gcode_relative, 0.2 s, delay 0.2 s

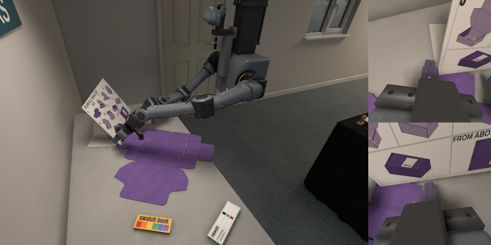R 699 -37 43, 70 -11 -71, -16 -99 0, 0. L 787 131 67, 63 -31 -71, -44 -90 0, 0. Base. Camera 660 1065 760, -24 -80 -55, -96 27 2

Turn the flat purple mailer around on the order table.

T2 G91 G1 X13.1 Y-2.1 Z-7.5 A0.0 B0.0 C0.0 S5.0
